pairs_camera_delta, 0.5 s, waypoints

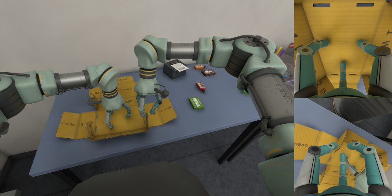R -4 54 545, -4 88 47, -98 5 -18, 29, tips 0 -24 147, 19 11 146, -18 10 146. L -145 93 635, 0 73 68, -66 -51 56, 83, tips 0 49 147, 43 -25 146, -43 -24 147. Base. Camera 520, 0 -73 -68

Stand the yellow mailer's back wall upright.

R: position x=-20 y=-69 z=+74 rotation rx=+9.3 ry=-1.2 rz=+1.3 grip=+1 thumb thumb_x=+0 thumb_y=+1 thumb_z=+0 index index_x=+1 index_y=+1 index_z=+0 middle middle_x=-1 middle_y=+2 middle_z=+0 | L: position x=+0 y=+10 z=+7 rotation rx=+0.3 ry=-0.1 rz=+0.3 grip=+3 thumb thumb_x=+0 thumb_y=+0 thumb_z=-1 index index_x=-1 index_y=+0 index_z=+1 middle middle_x=-3 middle_y=-4 middle_z=+1 | base forward=+0 left=+0 turn_left=+0.0
